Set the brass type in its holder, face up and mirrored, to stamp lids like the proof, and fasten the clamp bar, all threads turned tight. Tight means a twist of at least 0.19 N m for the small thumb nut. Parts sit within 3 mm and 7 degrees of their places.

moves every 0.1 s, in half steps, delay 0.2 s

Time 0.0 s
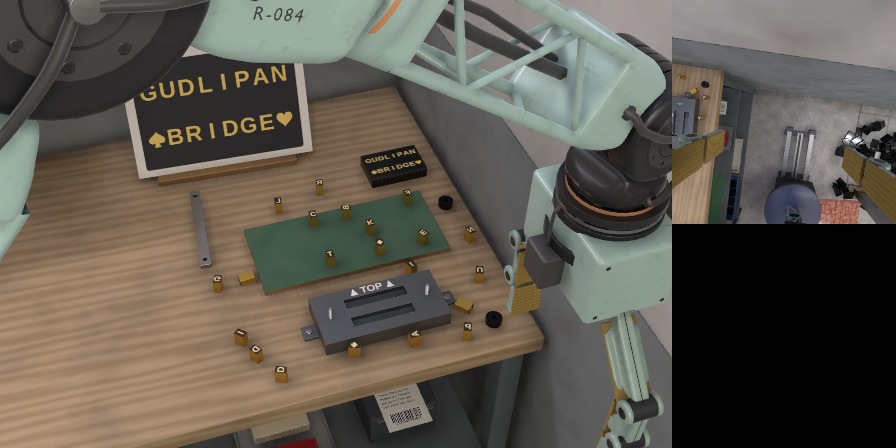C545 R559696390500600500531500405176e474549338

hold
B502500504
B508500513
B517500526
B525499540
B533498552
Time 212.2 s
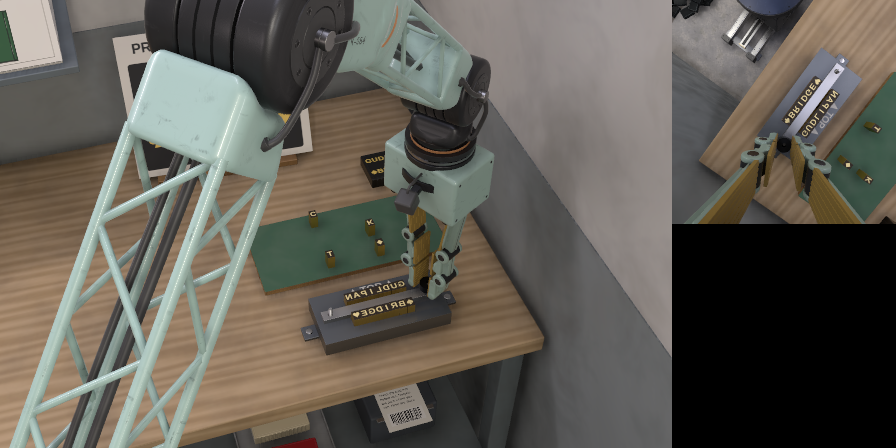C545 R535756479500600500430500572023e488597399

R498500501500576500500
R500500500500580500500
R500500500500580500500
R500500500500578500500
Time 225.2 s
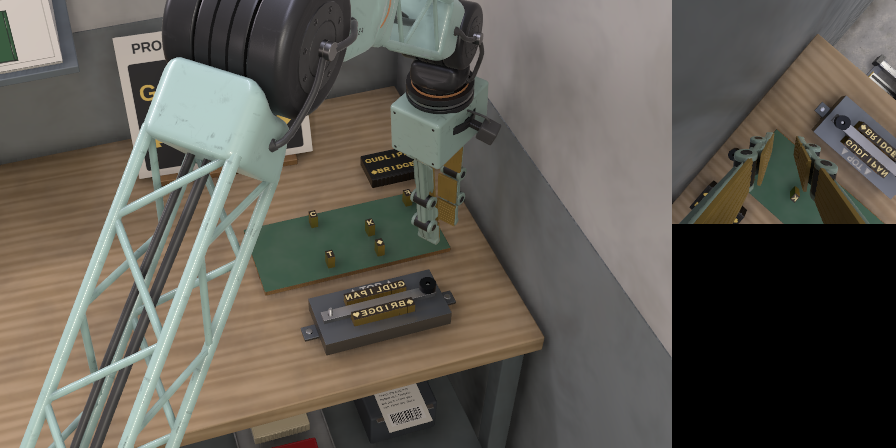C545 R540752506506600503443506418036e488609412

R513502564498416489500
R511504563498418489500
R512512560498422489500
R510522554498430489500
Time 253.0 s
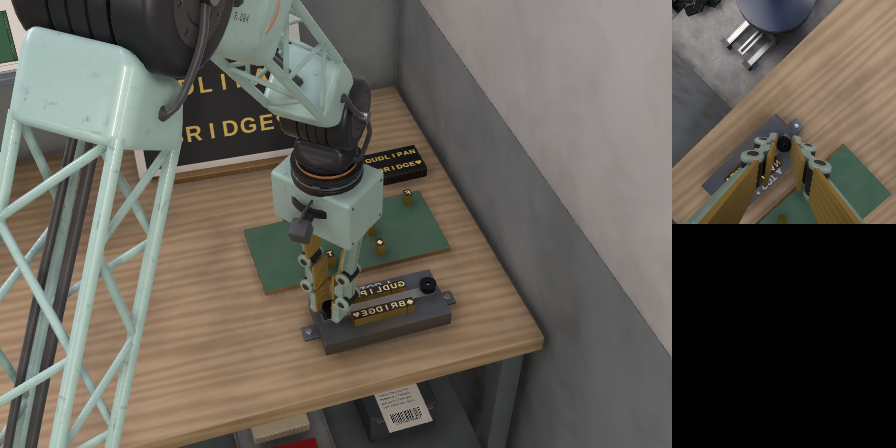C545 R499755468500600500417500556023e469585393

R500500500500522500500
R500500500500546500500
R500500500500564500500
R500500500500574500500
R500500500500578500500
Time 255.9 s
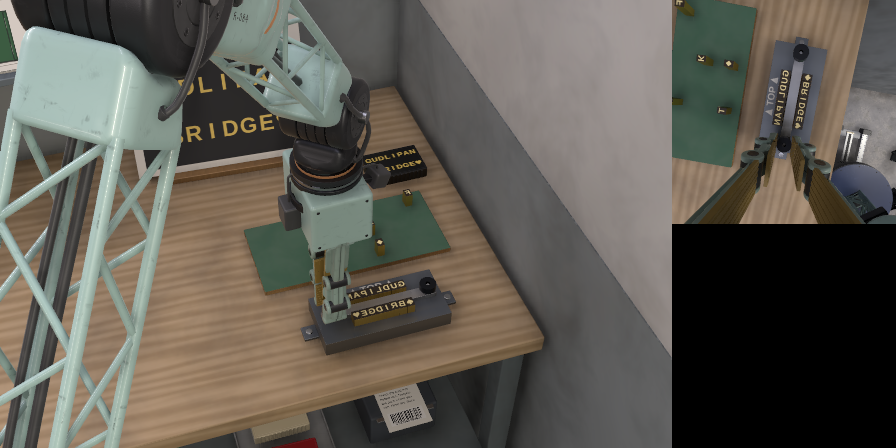C545 R499756468500600500527500404023e469585393

R500498500500578500500
R500498500500578500500
R500498500500580500500
R500498500500580500500
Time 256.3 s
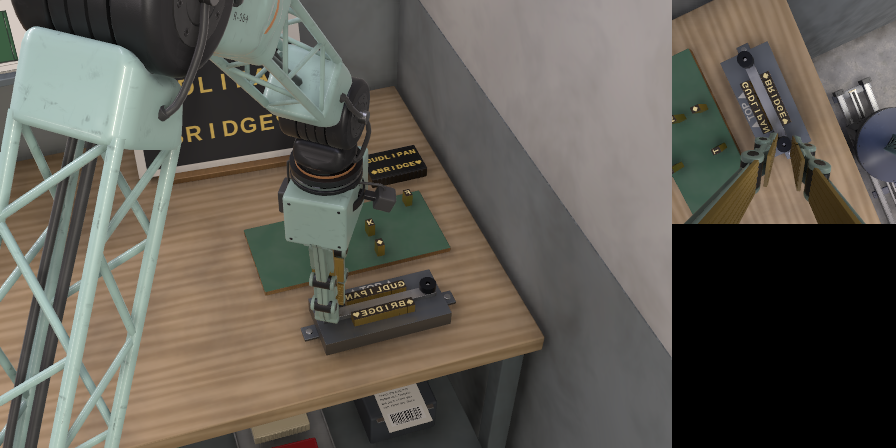C545 R499756468500600500468500405023e469585393

R500498500500580500500
R500498500500580500500
R500498500500580500500
R500498500500580500500
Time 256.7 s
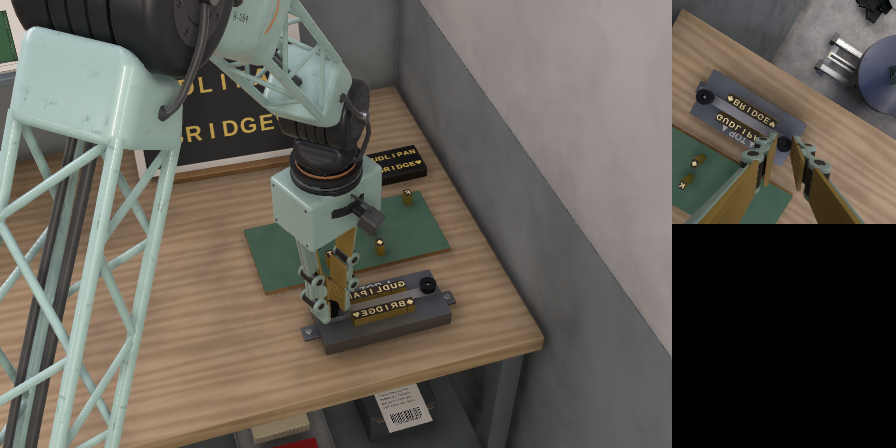C545 R499756468500600500420500441023e469585393

R500498500500578500500
R500498500500570500500
R500498500500560500500
R500498500501536502500
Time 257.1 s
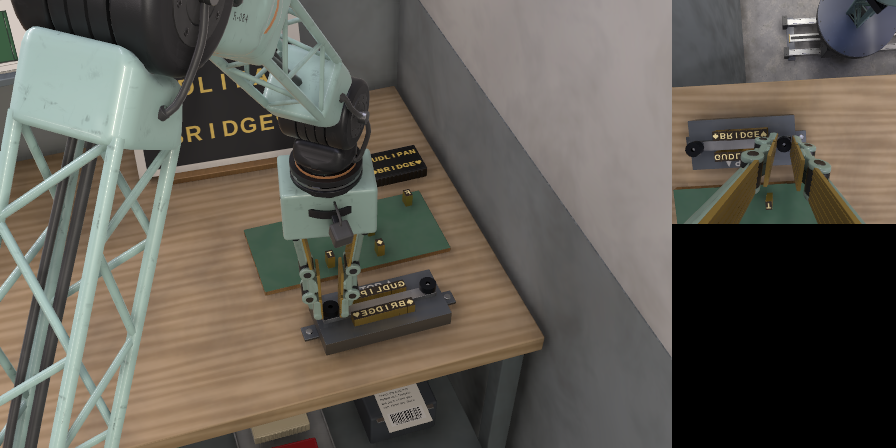C545 R499756468500600500400500496023e469585393

hold
R500498500500502500500
hold
hold
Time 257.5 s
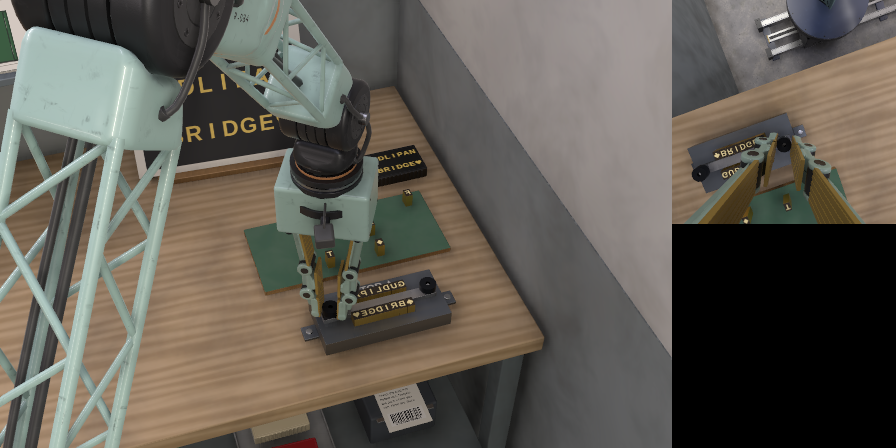C545 R499756468500600500402500518023e469585393

R500498500500500500510
R500498500500500500508
hold
hold
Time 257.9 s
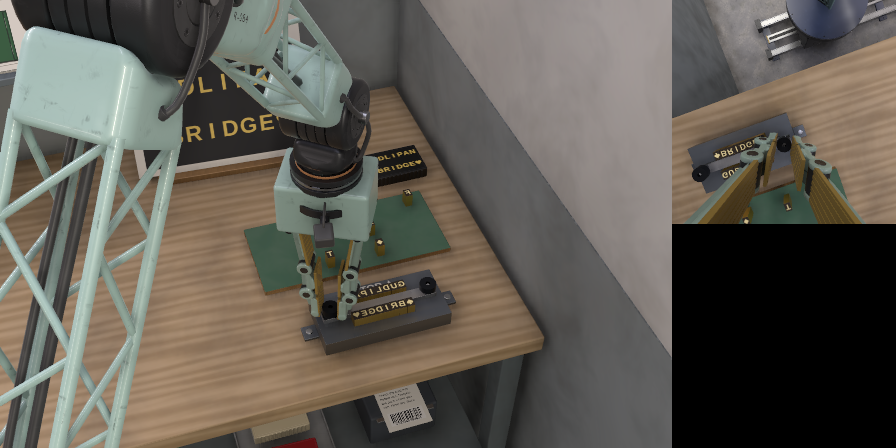C545 R499755468500600500402500518030e469585393

R500500500500496500500
R500500500500478500500
R500500500500454500500
R500500500500436500500
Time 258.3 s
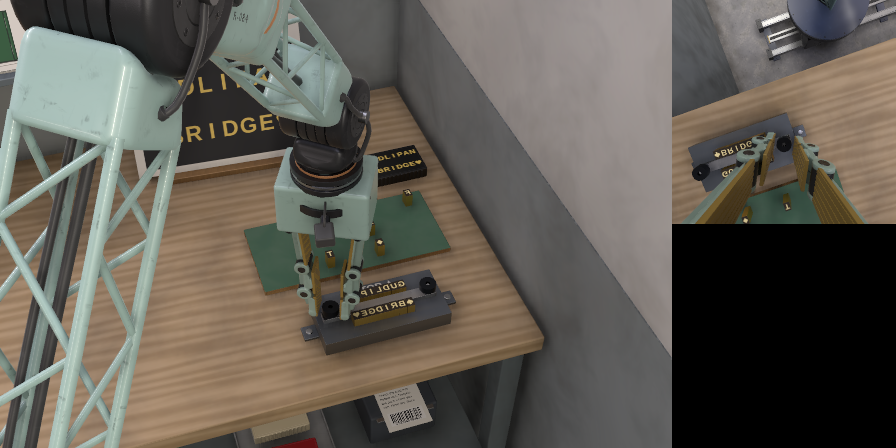C545 R499755468500600500401500515031e469585393

R500500500500426500500
R500500500500422500500
R500500500500420500500
R500500500500420500500
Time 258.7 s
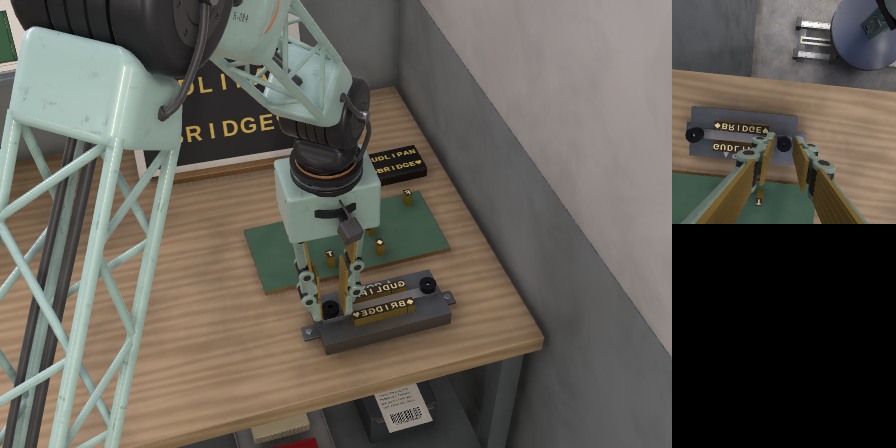C545 R499755468500600500406500466031e469585393

R500500500500420500500
R500500500500420500500
R500500500500422500500
R500500500500422500500
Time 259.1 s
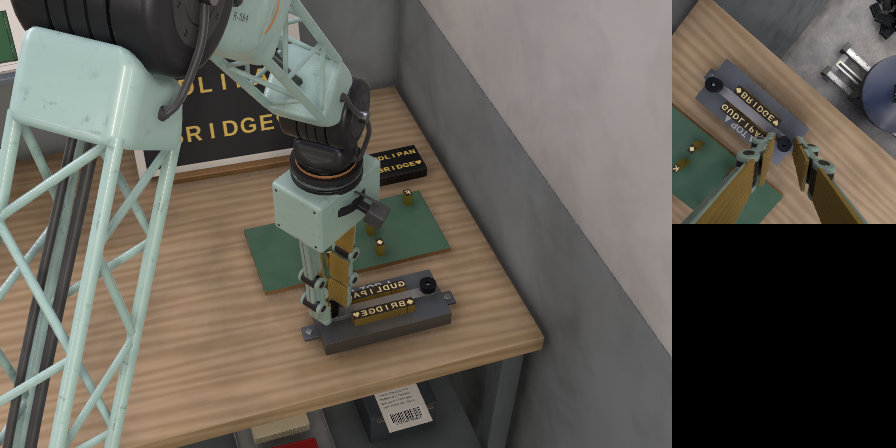C545 R499755468500600500442500419031e469585393

R500500500500420500500
R500500500500420500500
R500500500500422500500
R500500500500422500500
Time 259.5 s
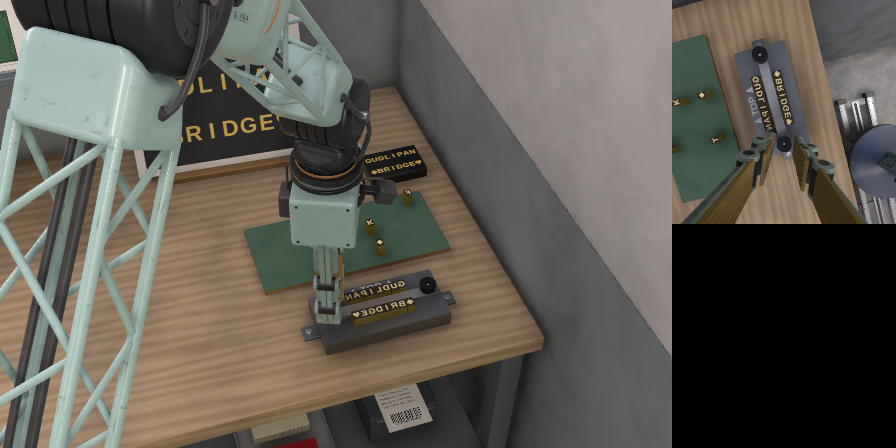C545 R499755468500600500498500400031e469585393

R500500500500420500500
R500500500500420500500
R500500500500420500500
R500500500500420500500
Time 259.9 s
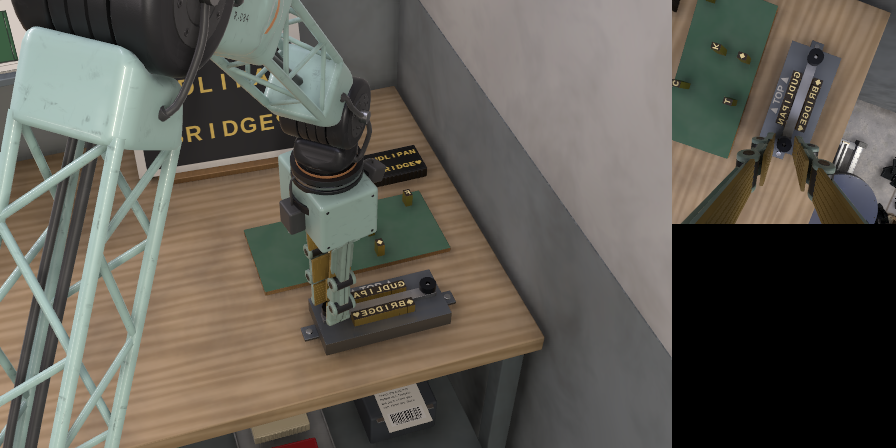C545 R499755468500600500555500417031e469585393

R500500500500420500500
R500500500500422500500
R500500500500422500500
R500500500502420499500
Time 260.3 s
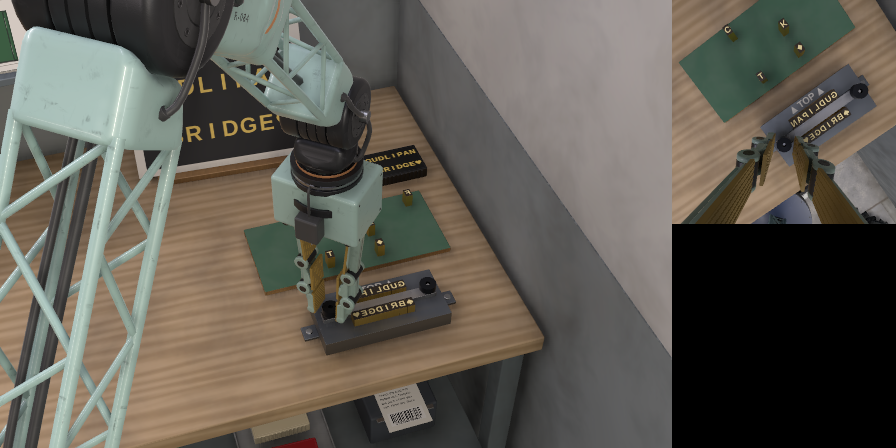C545 R499755468500600500593500463031e469585393

R500500500502420499500
R500500500500422500500
R500500500500422500500
R502500499500420500500
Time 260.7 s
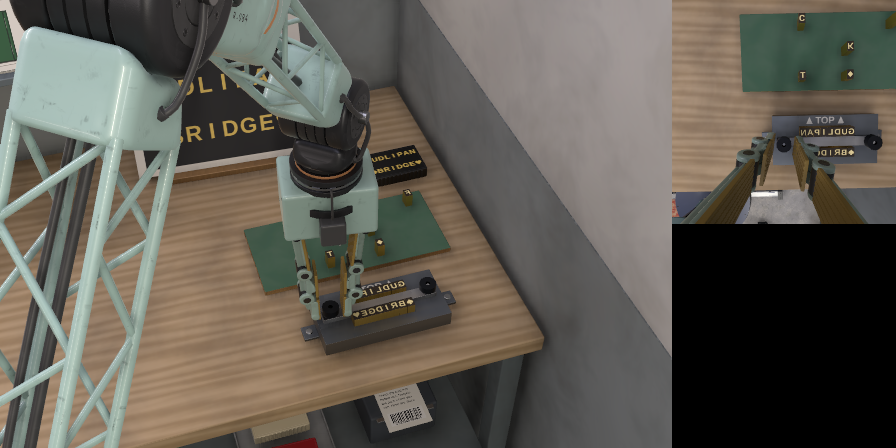C545 R499755468500600501598500522031e469585392

R500500500500420500500
R500500500500420500500
R500500500500422500500
R500500500500422500500
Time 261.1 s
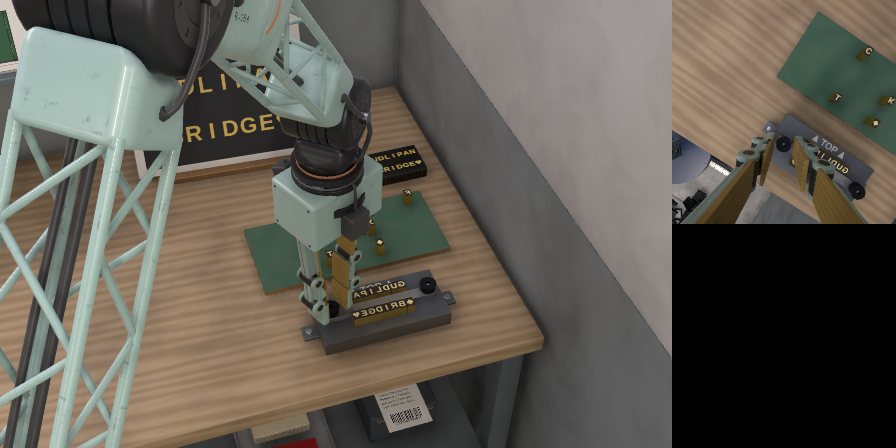C545 R499755468500600500568500573031e469585393

R500500500500420500500
R500500500500420500500
R500500500502420499500
R500500500502420499500
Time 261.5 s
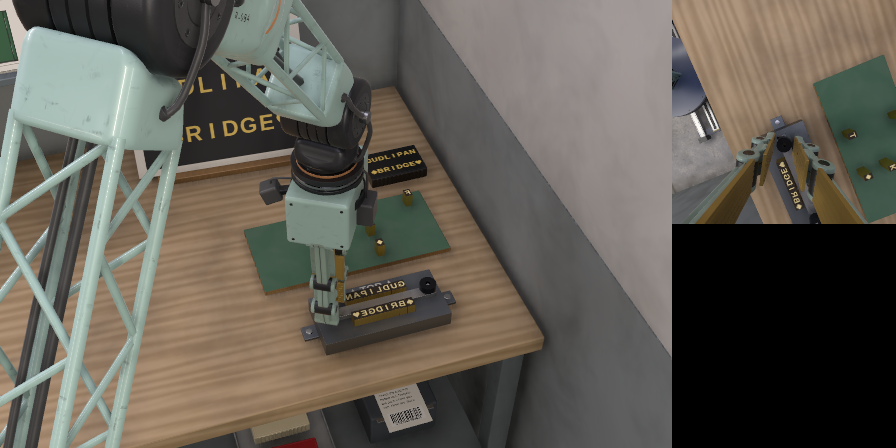C545 R499755468500600500515500599031e469585393

R499498498500422500500
R500500500500422500500
R500502500500422500500
R500500500500428500500
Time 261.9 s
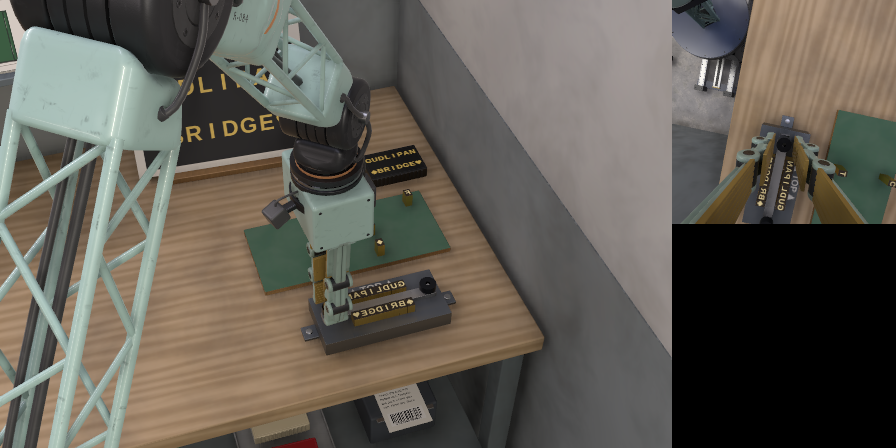C545 R499755468500600500456500590031e469585392

R500500500500440500469
R500500500500464500500
hold
hold
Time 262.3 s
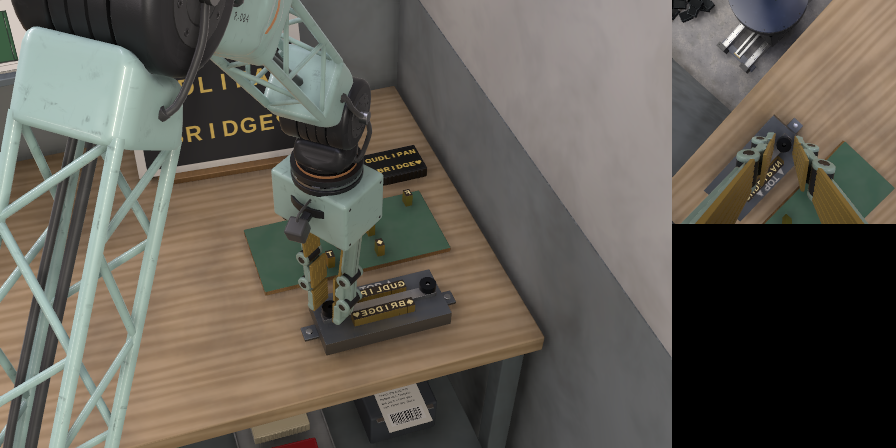C545 R499755468500600500419500558031e469585393

hold
hold
R500500500500504500500
R500500500500522500500
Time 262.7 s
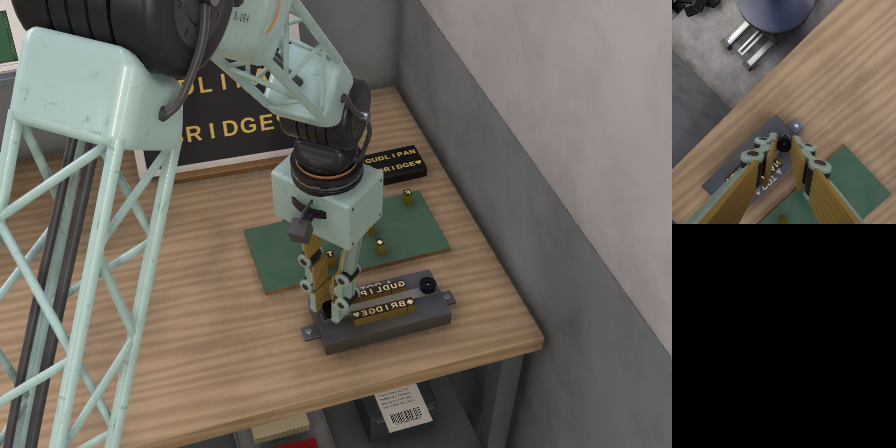C545 R499755468500600500418500557023e469585393

R500500500500544500500
R500500500500564500500
R500500500500574500500
R500500500500578500500
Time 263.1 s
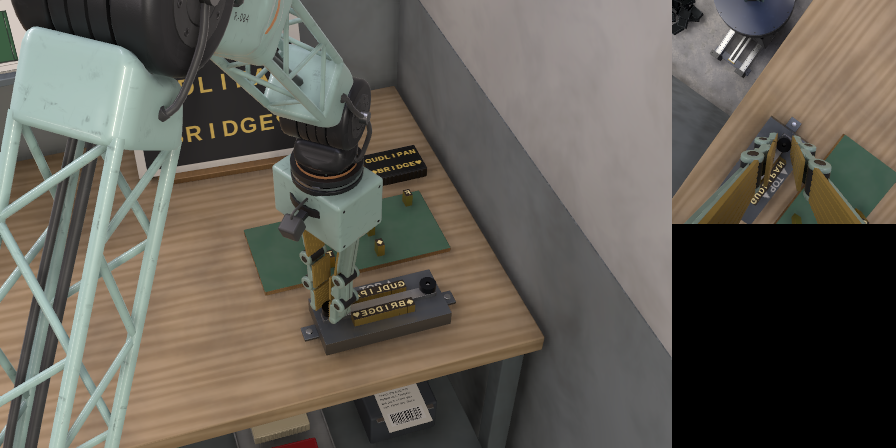C545 R499755468500600500433500574023e469585392

R500500500500580500500
R500500500500580500500
R500500500500580500500
R500500500500580500500
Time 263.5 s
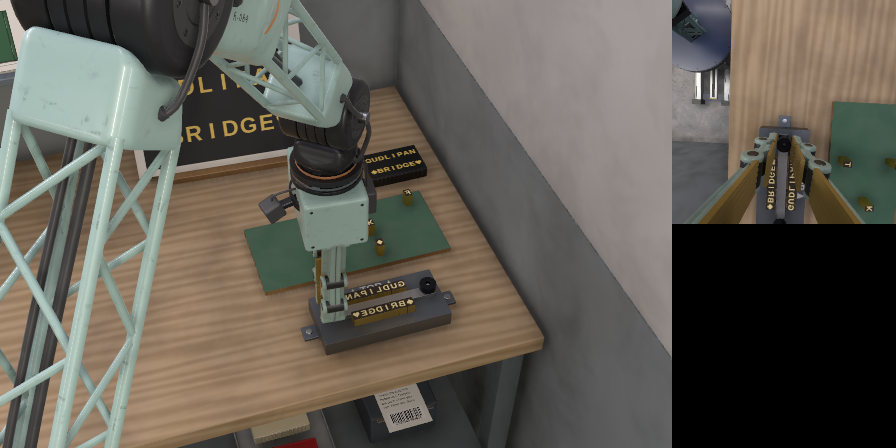C545 R499755468500600500486500599023e469585392

R500500500500580500500
R500500500500578500500
R500500500500578500500
R500500500500580500500
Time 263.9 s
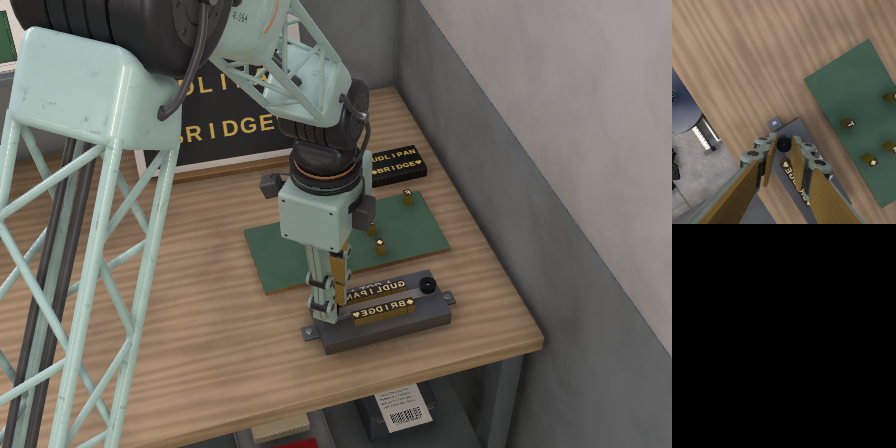C545 R499755468500600500545500590023e469585392

R500500500500580500500
R500500500500580500500
R500500500501580502500
R500500500501580502500
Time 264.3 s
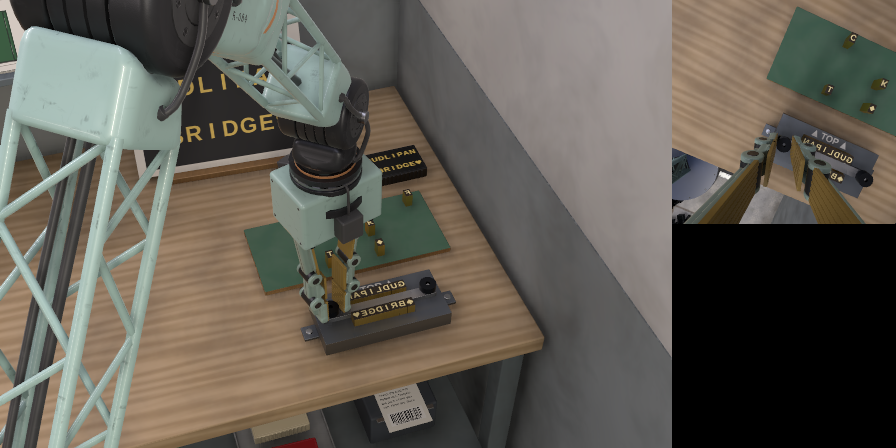C545 R499755468500600500587500549023e469585393

R500500500500578500500
R500500500498578501500
R500500500498580501500
R500500500501580502500
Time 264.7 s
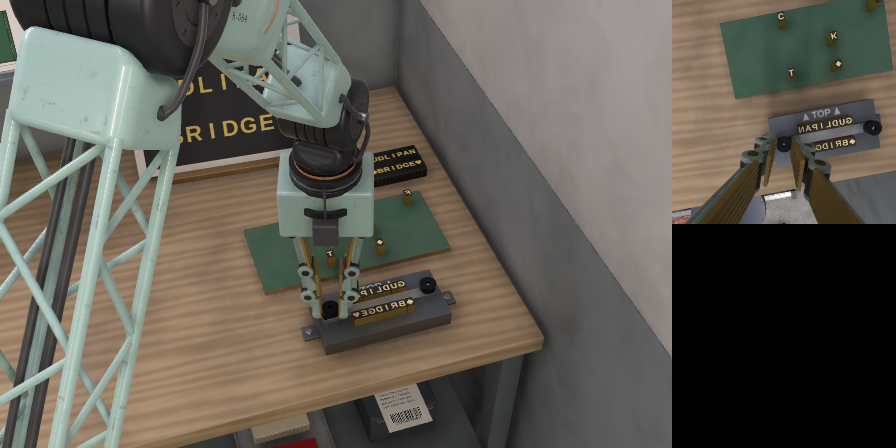C545 R499755468500600500600500491023e469585392

R500500500501580502500
R500500500500580500500
R500498500498580501500
R500498500501580502500
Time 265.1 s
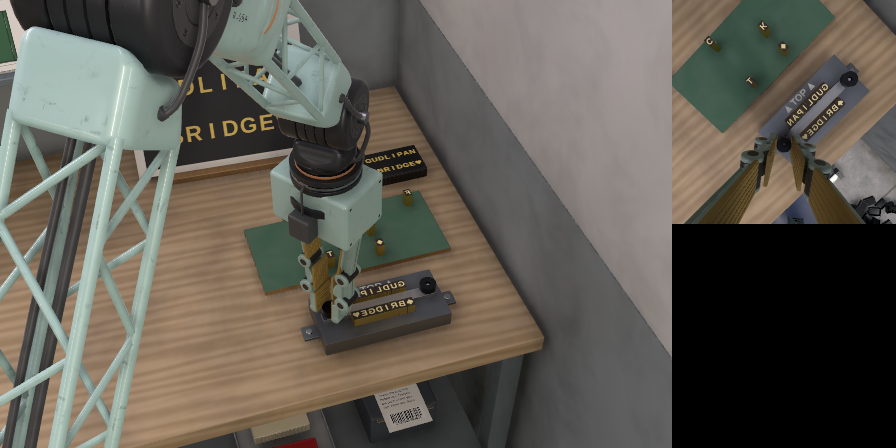C545 R499756468500600500577500436023e469585393

R500498500500578500500
R500498500500578500500
R500498500501580502500
R500498500500580500500
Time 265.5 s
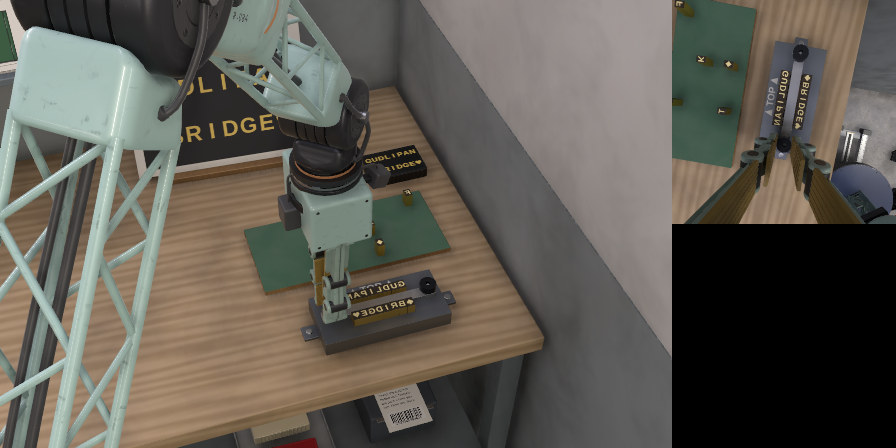C545 R499756468500600500527500404023e469585393

R500498500500580500500
R500498500500580500500
R500498500501580502500
R500498500500578500500
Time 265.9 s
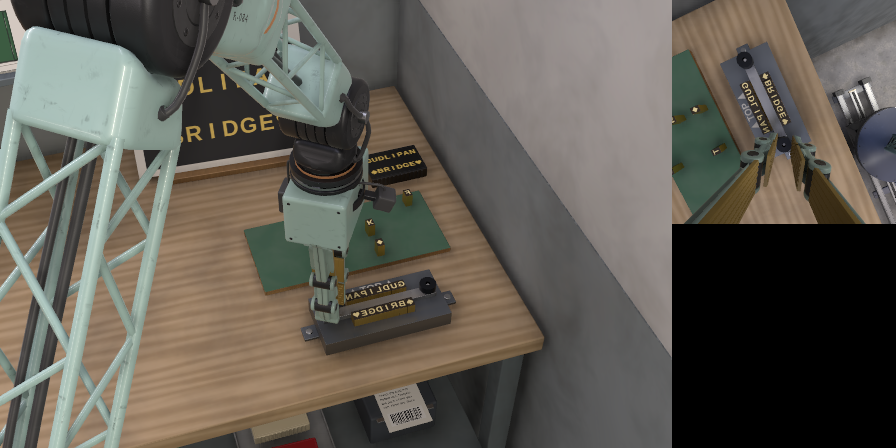C545 R499756468500600500467500406023e469585393

R500498500500578500500
R500498500500580500500
R500498500501580502500
R500498500500580500500
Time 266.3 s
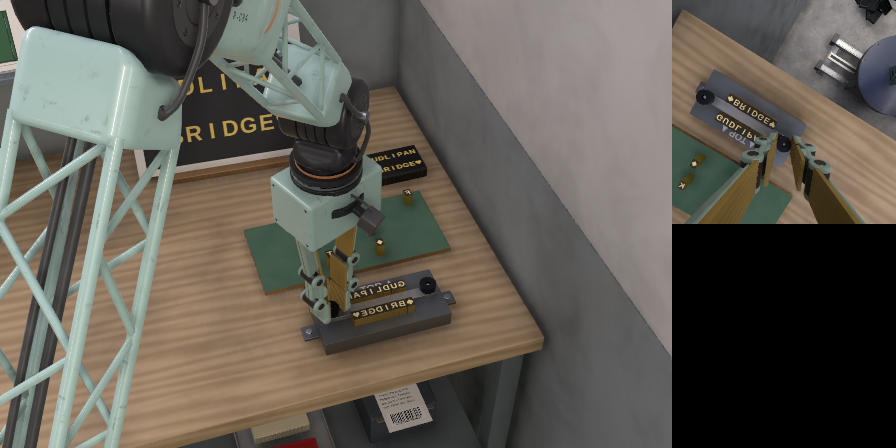C545 R499756468500600500420500441023e469585393

R500498500500578500500
R500498500500570500500
R500498500500560500500
R500498500500536500500
